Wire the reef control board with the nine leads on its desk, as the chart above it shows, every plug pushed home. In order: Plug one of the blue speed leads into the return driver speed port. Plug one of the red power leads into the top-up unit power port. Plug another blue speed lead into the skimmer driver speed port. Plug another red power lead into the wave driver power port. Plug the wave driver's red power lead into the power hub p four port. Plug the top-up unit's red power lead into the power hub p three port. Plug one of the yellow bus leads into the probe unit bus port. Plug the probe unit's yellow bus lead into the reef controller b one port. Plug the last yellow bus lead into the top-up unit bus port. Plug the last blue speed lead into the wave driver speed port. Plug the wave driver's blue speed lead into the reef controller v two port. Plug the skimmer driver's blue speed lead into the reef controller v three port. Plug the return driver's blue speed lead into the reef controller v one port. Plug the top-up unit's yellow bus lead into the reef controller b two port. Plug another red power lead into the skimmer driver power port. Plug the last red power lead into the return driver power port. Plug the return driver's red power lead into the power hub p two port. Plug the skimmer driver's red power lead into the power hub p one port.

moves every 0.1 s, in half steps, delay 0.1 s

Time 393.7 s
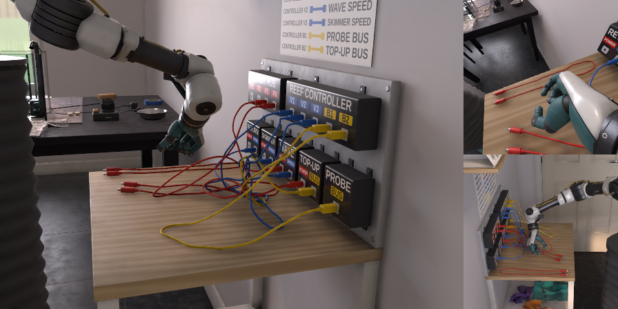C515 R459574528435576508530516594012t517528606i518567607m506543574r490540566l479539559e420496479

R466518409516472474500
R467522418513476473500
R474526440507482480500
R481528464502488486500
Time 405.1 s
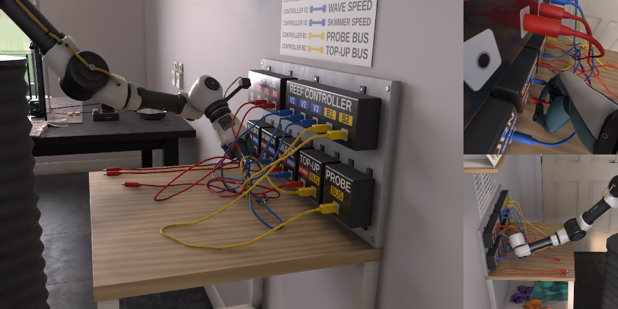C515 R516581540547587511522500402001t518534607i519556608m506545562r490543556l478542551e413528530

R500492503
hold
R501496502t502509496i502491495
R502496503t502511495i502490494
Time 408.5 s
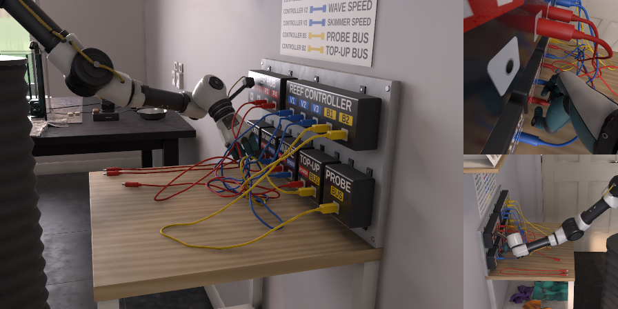C515 R518581541547587511522501402013t517527607i517567608m506544572r490541562l479540556e415526533

R455450486498498501500m500500502r500500502
R438448486498496501500r500500502
R425454493496486505500r500500502l500500501
R418466503494474509500
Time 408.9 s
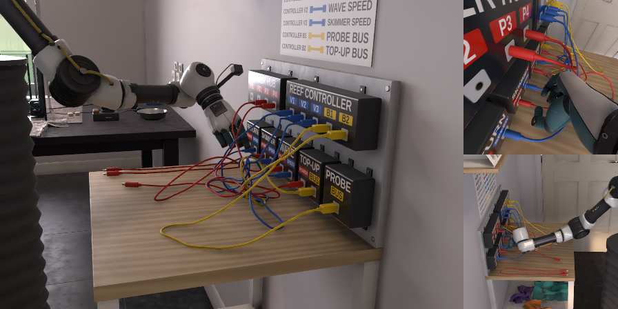C515 R509572538547588511524500403012t517528607i517566608m506544574r490541565l478540558e410530520

R416480514492462513500r500499501
R415486520492454516500l501499501
R420490526491446521500
R425492530490438524500
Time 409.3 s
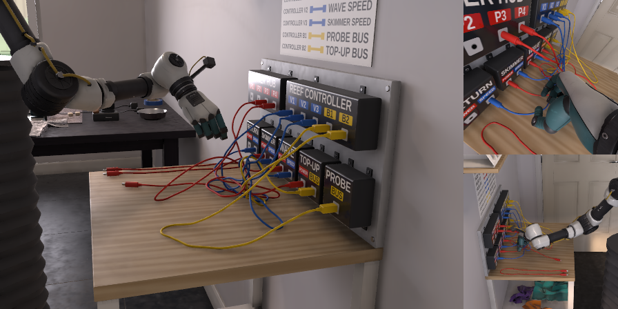C515 R492568541534592518550498413012t517528607i517566608m506544574r490540566l479539560e402532504

R440498534493434528500
R456504537496430528500
R476510538497428527500
R491514539500426524500
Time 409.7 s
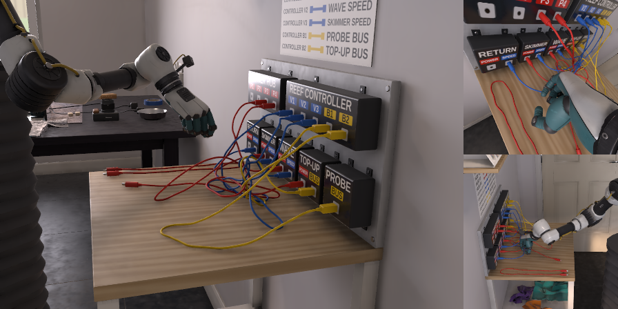C515 R480569548508597523583507444012t517528607i517566608m506544574r490540566l479539560e401527491

R500514537504428522500
R500514534505428521500
R493514528509428519500
R482514526510426517500
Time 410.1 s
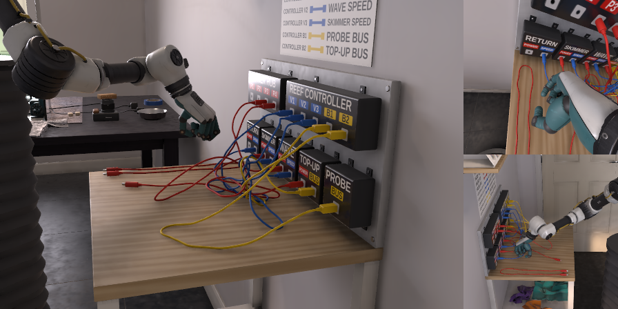C515 R478572555481596521597521491012t517528607i517566608m506544574r490540566l479539560e407520486

R465514520511426515500
R453512517512426513500
R444510511511426512500
R439506508512426513500
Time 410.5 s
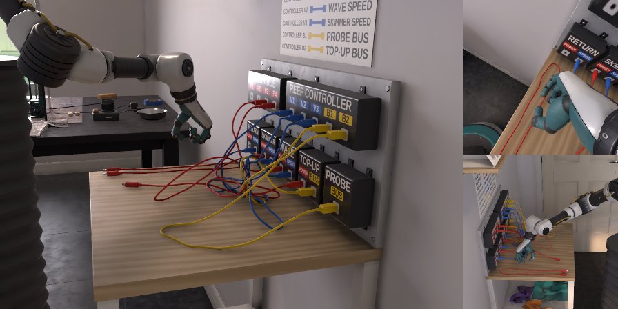C515 R471575558464592514589530536012t517528607i517566608m506544574r490540566l479539560e411513483

R438500500514426512500
R442496492515426511500
R445492483519428509500
R448490476521428509500
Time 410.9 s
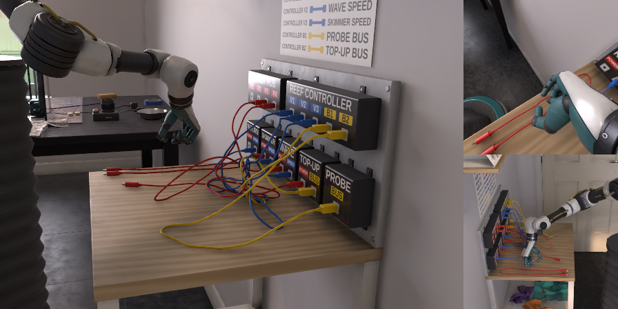C515 R457576557452588498551530581012t517528607i517566608m506544574r490540566l479539560e414509482

R449494471522432506500
R449500468522436506500
R448506466521444505500
R451508467521452505500
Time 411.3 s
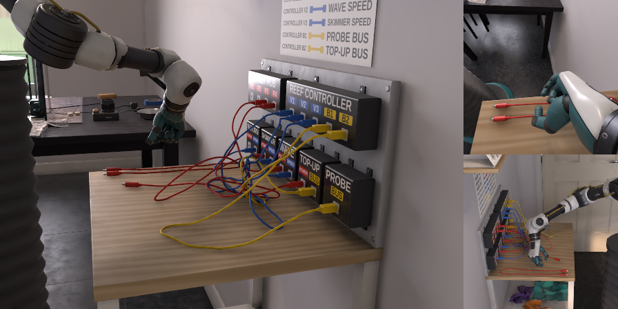C515 R447576551451587489507517598012t517528607i517566608m506544574r490540566l479539560e416504480

R454510467518458504500
R455512469518462504500
R460520475515468504500
R471528484510478503500
